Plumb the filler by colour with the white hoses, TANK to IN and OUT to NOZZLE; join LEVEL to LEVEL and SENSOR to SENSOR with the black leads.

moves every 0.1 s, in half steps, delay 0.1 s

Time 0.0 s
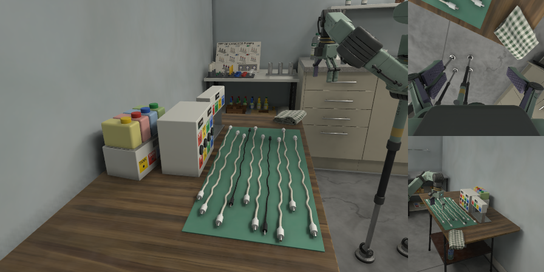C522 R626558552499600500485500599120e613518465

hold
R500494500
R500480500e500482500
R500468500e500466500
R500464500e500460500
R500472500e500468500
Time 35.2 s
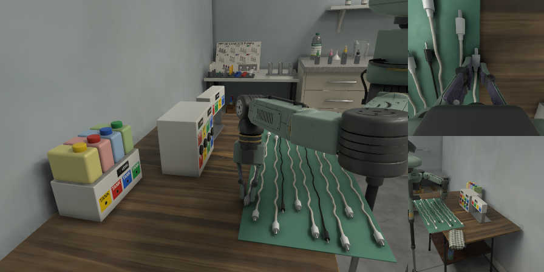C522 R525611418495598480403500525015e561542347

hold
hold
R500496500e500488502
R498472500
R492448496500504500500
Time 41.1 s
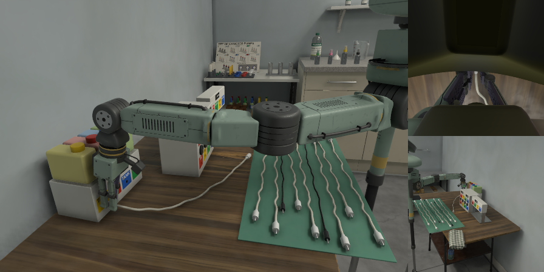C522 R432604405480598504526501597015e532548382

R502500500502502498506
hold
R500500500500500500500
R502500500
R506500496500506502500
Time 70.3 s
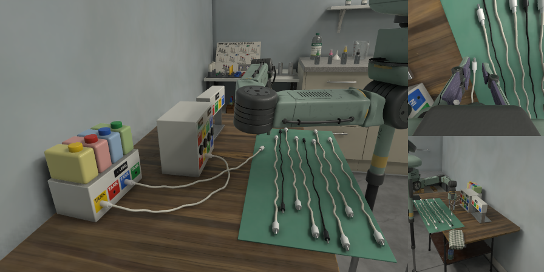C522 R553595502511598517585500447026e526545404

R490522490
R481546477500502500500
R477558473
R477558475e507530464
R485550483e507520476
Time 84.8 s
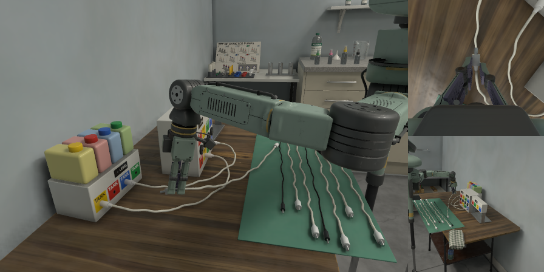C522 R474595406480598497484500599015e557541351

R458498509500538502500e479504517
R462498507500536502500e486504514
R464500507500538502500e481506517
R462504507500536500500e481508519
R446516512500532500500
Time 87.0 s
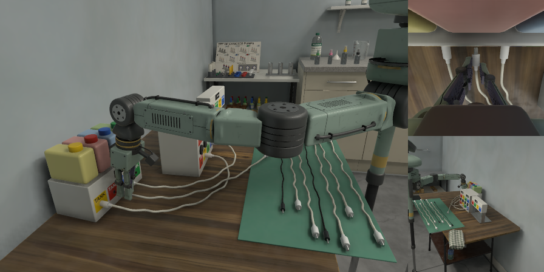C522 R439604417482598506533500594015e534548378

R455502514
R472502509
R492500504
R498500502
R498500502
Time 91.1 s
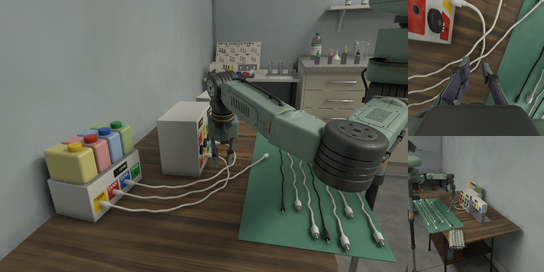C522 R511595442501598520600500497026e555550352

R575500577500534498500
R573500575502534500500e463496541
R576500573502536500500
R576500573500536498500
R574500573500534498500
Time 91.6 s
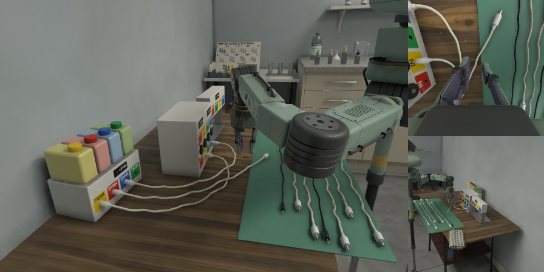C522 R531595463507598519593500464026e545549362

R575500575502536500500e454494570
R575500575502536500500e455492576
R566500564500532498500e459498575
R552500552500524498500e470500563
R533500531502514500500e485498539
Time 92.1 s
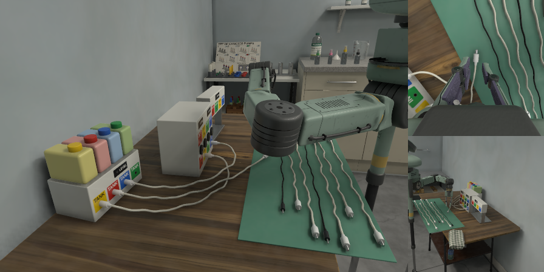C522 R550595482513598515578499437026e532548382

R514498514502506500500
hold
R500500500
hold
R496510496
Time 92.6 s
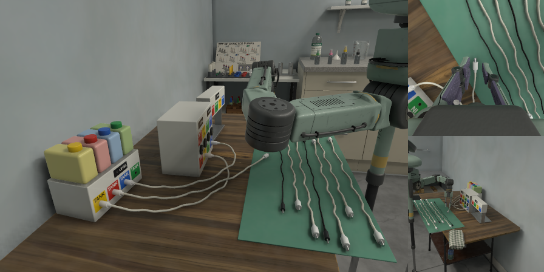C522 R553595485514598515575500434026e530548387

R484534485500502500500
R475554477
R475560475
R479554479e515528471
R488542490e509518482
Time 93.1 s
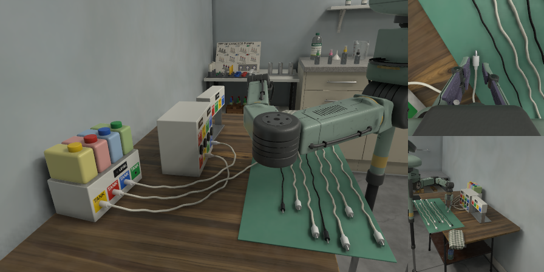C522 R548608480514598515574500433026e533556380

R496530496e502506496
R500516500e500508498
Re500502500
hold
R500500500500500500474
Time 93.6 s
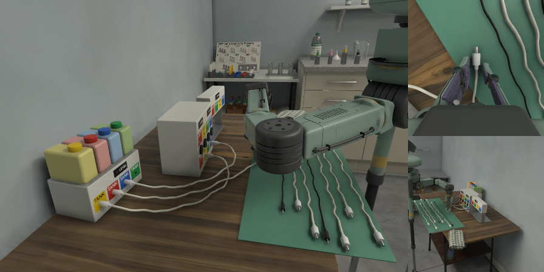C522 R548611479514598515574500433026e534557380

hold
hold
hold
R500500500
hold
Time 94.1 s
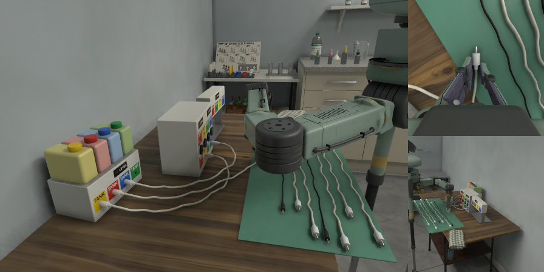C522 R548611479514598515574500433015e534557380

hold
hold
R500490500
R498462498500498500500
R494446494500490500500
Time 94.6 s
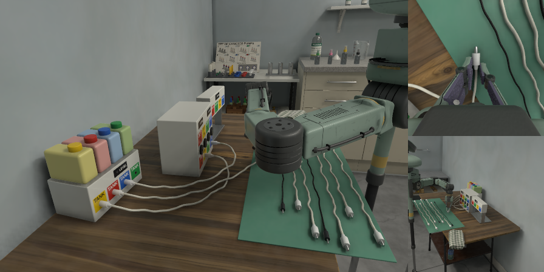C522 R548610479514598515574500433015e534557380

R484458487500478500500
R477476483500468500500
R473488481500462500500e515486473
R473492481500462500500e515488475
R473494481500462500500e515490477
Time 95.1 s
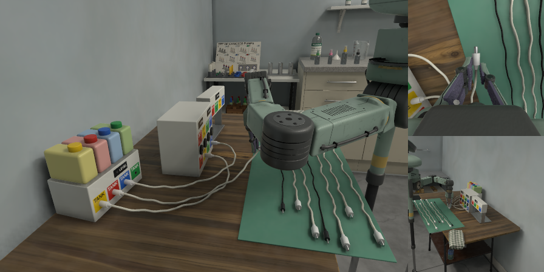C522 R542601475509598519589500454015e536552375

R473494481500462500500e515492477
R473494479500464500500e515488477
R475494479500464500500
R475494481500462500500
R473494481498462500500
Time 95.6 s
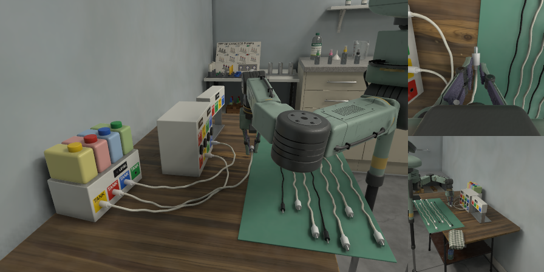C522 R535599470502598521600500491015e541549367

R473494479498462500500
R473494479500464500500
R473494481500464500500
R473494481500464500500
R473494479500462500500
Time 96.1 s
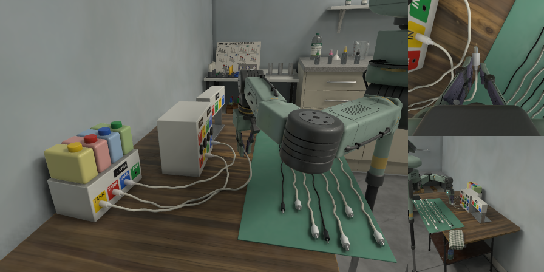C522 R528598465496598520598500522015e544548364

R473494479500462500500e510484488
R473494479498462500500
R475494481498462500500
R475496481500464502500
R475496483500464502500
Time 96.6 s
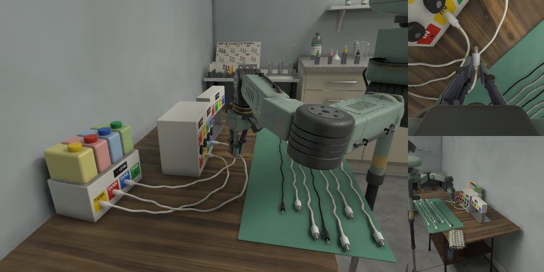C522 R520596459488598517582500557015e546545360

R478500485500464500500
R480502489500462500500e500490500
R484506491500462500500e498490504
R488508494500464500500e496490508
R488512496500464500500
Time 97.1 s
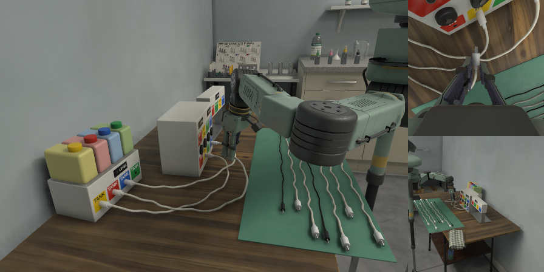C522 R516597456483598512560500580015e546543360

R490514500500462500500
R492516502500462500500
R488516504500464500500
R478518505500470500500
R466520507500478500500
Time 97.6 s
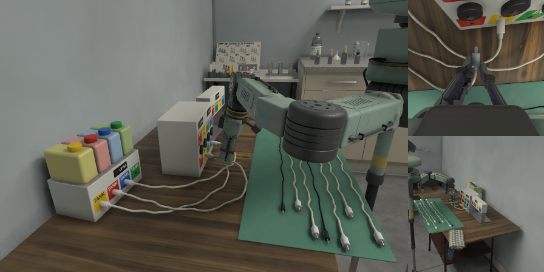C522 R512601456480598506530500595015e544543363

R462518509e485500522
R466512507
R482506503
R496502502500498500500
hold
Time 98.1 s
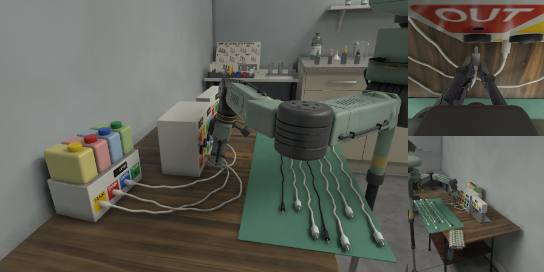C522 R505605458480598505523500597015e541544367

hold
R492500502500502500500
R484500505
R482500505
R482500505
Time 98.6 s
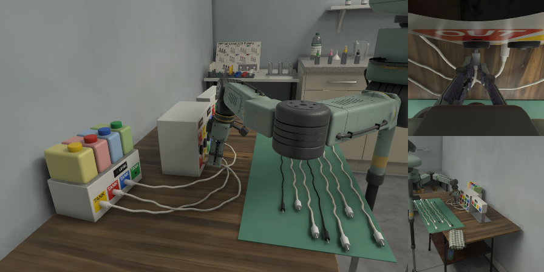C522 R503604459480598505524500597015e540544368

R466500509
R450502512
R466500509
R488502504
R498502502
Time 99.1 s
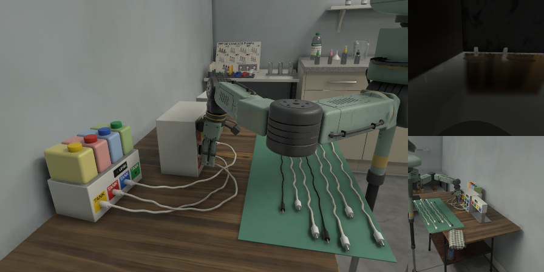C522 R498604459482598503523501597015e538545372

R500502502
hold
hold
R500500500500500500500
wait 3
R500500500500500500511
hold
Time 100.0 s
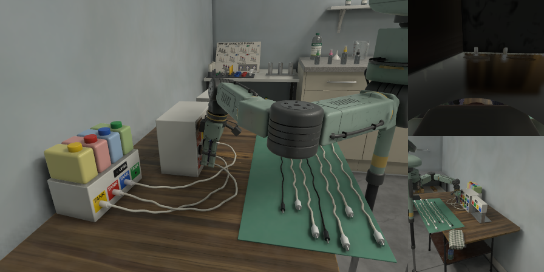C522 R498604459480598504523501597015e538545371

hold
hold
hold
hold
R504490500
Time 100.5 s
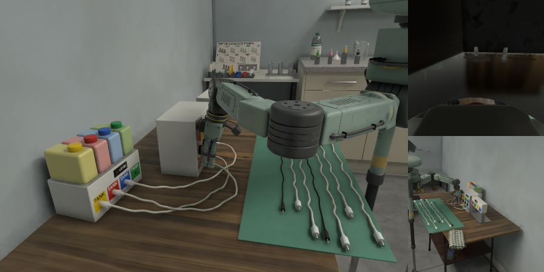C522 R498604459481598504523501597026e538545371

R514464498502498502500
R524448495502492502500
R528458493500478500500
R528478493500468500500e502478502
R526494491500464500500e502480502
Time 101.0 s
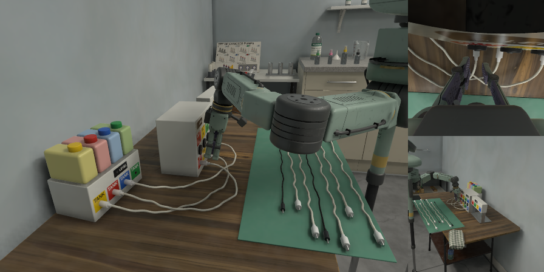C522 R502596458479598503515500599026e540541369

R527498483500462500500
R527500469500462498500
R528502451500462498500
R528500431500462500500
R529500413500462500500e554496436
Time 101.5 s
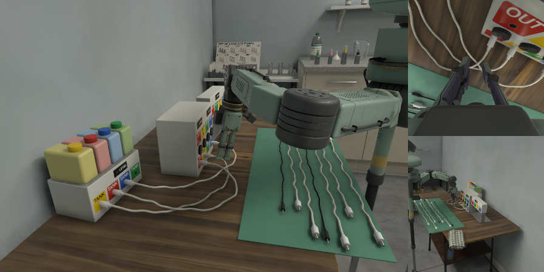C522 R510595451479598496481500598026e543538366

R529500401500462498500e564496434
R532500395498462498500e575496429
R534500395498462500500e580496435
R534500397498462500500
R536500393500462498500
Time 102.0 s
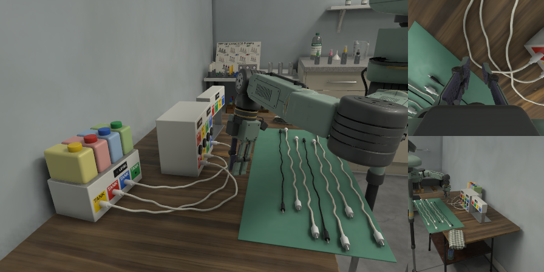C522 R518595425482598489447500585026e561538347

R538500395500464498500
R540500399498464500500e602498454
R542500399498464500500e605494462
R546498398500464498500
R548500398500464498500
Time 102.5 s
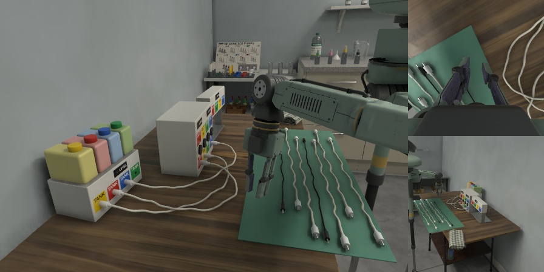C522 R528595398486598484422499562026e589539333

R545500402498466500500
R547500402498466500500e608504492
R545500404500466500500e604500500
R543500409500468498500
R532500431498476498500
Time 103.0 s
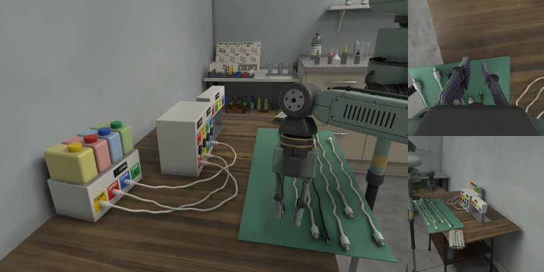C522 R541595370492598481406499533026e620541329

R522500455498484500500
R509500478
hold
hold
R500500502
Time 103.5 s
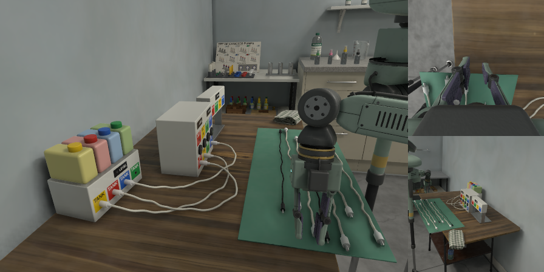C522 R547595360495598480402500521026e630542331

hold
hold
B499497500
B497491500
B494483500
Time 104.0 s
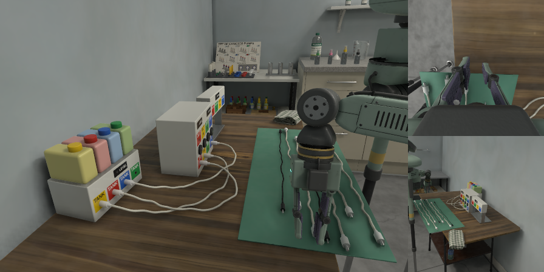C522 R547595360495598480402500521026e630542332

B491476500
B489470501
B487465501
B486462501
B485461500
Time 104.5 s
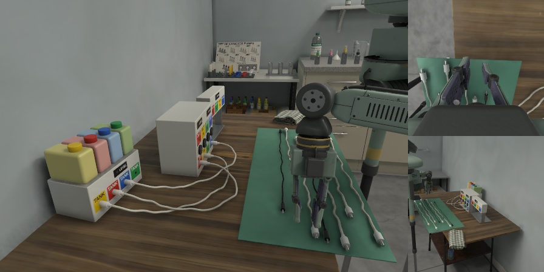C522 R550595373495598480402500521026e633542344

B486461500
B487463500
B488466501
B489471501
B491476500
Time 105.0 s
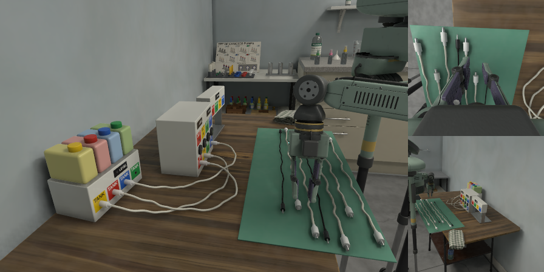C522 R556595395495598480402500521026e639542365

B494483500
B496491500
hold
hold
hold
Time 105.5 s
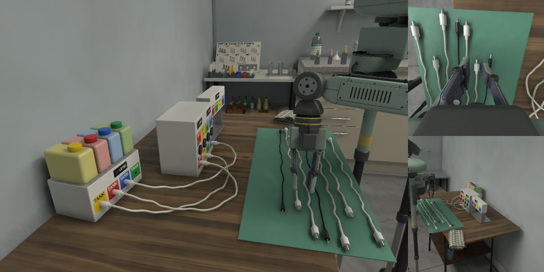C522 R558595403495598479402500521026e641542374

hold
hold
R502516512
R501536526
R501548534500502500500
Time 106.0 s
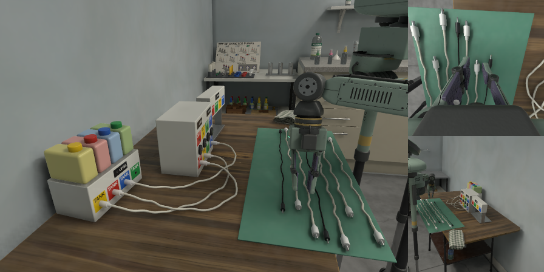C522 R558596403495598480402500521026e641543373

R503552538
R503546530500502500500
R501536518
R500526506
R500522502e500506500
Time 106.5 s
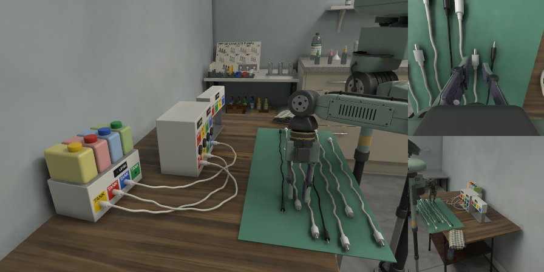C522 R558608411495598480403500522026e636549373

R500514500
R500504500
R500500500500500500474
hold
hold
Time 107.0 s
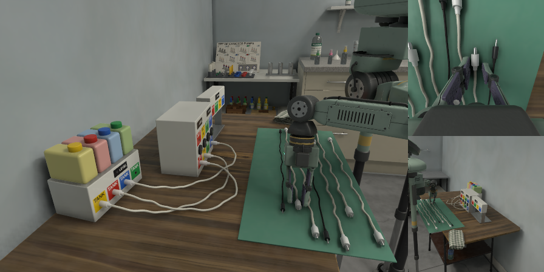C522 R558611411495598480403500522025e636550373

hold
hold
hold
hold
hold
